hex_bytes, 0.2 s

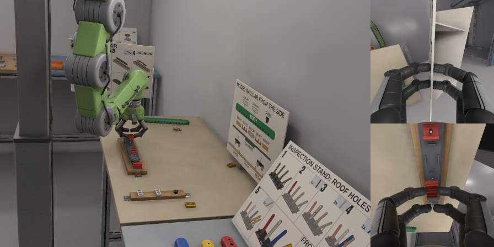R -166 616 1560, -6 97 25, -97 1 -25, 17, tips 18 -17 130, 18 16 130, -18 9 129, -18 -9 129. L -358 353 2043, -1 94 34, -4 -34 94, 0, tips 18 5 130, 18 -9 131, -18 -9 130, -18 6 128. Base. Camera 681, 3 33 94, 100 -9 0

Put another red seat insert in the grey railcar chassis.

80480980F7FD80D7F9FC58007E480C80082681980081F8158007D980F800800800800800800FFF8008008008008007F3800800800800800800800800800
